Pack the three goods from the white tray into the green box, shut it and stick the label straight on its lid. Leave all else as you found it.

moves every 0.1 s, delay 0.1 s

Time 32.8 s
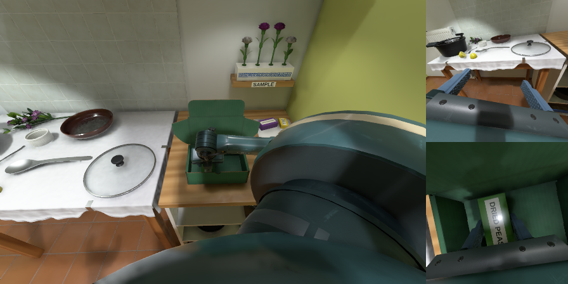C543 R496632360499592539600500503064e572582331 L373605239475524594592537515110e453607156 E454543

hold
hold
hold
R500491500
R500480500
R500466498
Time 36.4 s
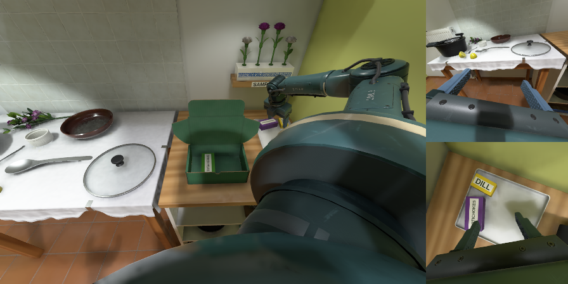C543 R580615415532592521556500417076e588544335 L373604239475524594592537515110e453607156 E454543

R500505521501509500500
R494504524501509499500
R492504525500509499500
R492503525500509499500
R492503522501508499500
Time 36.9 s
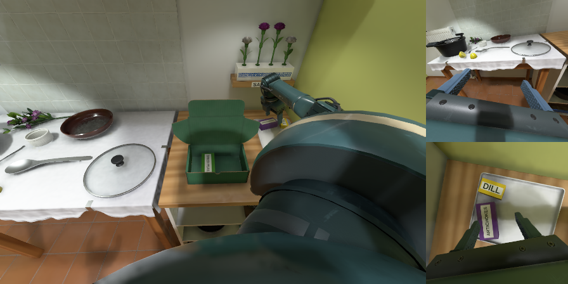C543 R578618426535593515541499409076e569563343 L373605239475524594592537515110e453607156 E454543

R493501518501507499500
R496499511
hold
hold
hold
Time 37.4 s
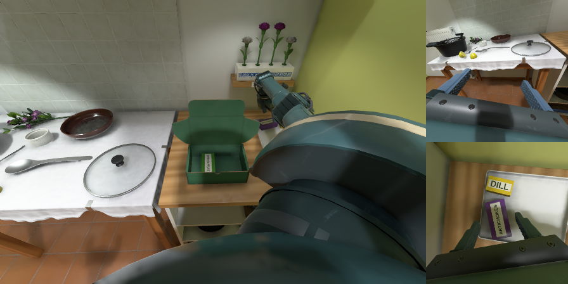C543 R576619431536592513535500406076e557560349 L373605239475524594592537515110e453607156 E454543

hold
R500501500
R501507500
R501513501
R501517501
R500519501e473491508
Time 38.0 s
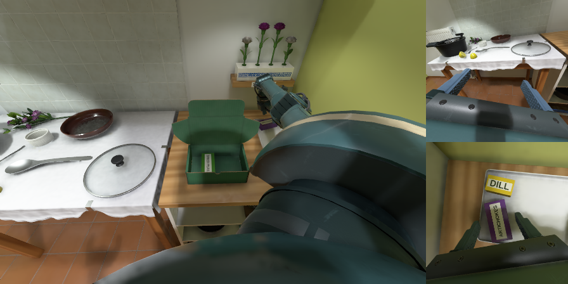C543 R577623431536592513535500406076e554561349 L373605239475524594592537515110e453607156 E454543

R500516499e466485509
R499508499e476489505
Re492496501
hold
hold
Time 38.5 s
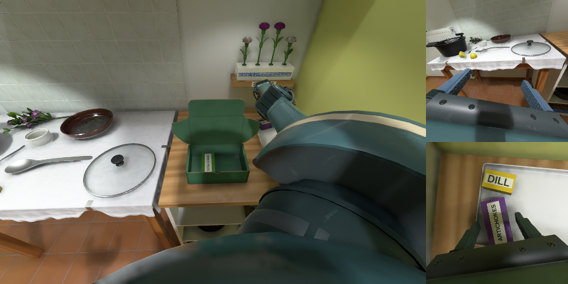C543 R577627431536592514536500407076e545556352 L373604239475524594592537515110e453607156 E454543

hold
R500502500501501498500e506507499
R501505500e512512495
R501507499501500497500e510512497
R500506500e504507498
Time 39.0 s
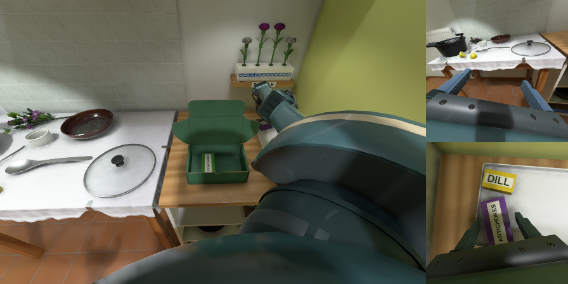C543 R577629431539591514535500406076e548560350 L373605239475524594592537515110e453607156 E454543

R499503500e501503499
Re501501500
hold
R501500500500500499473
hold
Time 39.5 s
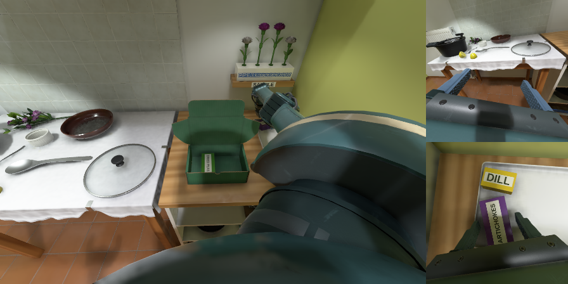C543 R577630431540590515535500406075e548561350 L373605239475524594592537515110e454607156 E454543

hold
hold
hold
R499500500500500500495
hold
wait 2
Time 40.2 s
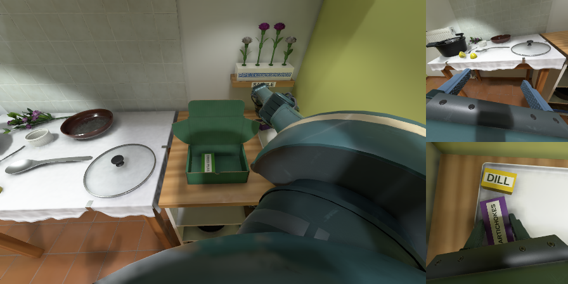C543 R576630431540590515535500406051e548561350 L373605239475524594592537515110e453607156 E454543

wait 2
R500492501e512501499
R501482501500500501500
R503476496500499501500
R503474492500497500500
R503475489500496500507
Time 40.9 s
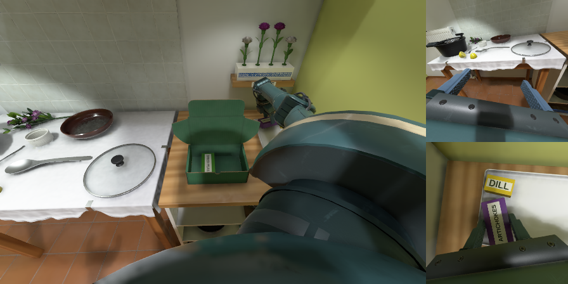C543 R577621430540590516537500407052e563561347 L373605239475524594592537515110e453607156 E454543

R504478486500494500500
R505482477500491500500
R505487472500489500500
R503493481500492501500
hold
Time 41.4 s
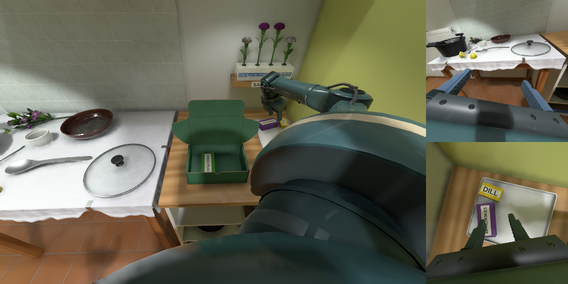C543 R579613419538590522550501413049e584549338 L373605239475524594592537515110e453607157 E454543

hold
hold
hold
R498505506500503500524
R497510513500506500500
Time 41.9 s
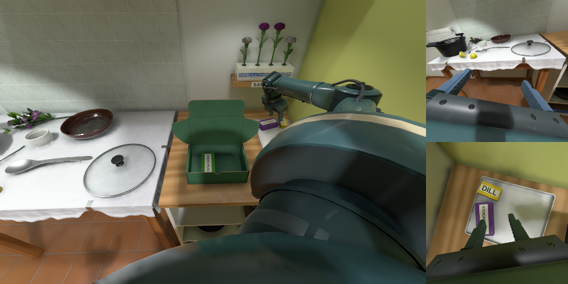C543 R579614420537590521548501413052e583551339 L373605239475524594592537515110e453607157 E454543

R494515519500508500500
R494516520500509500500
R493519518499508500500
R495521514499506500500
R497523508
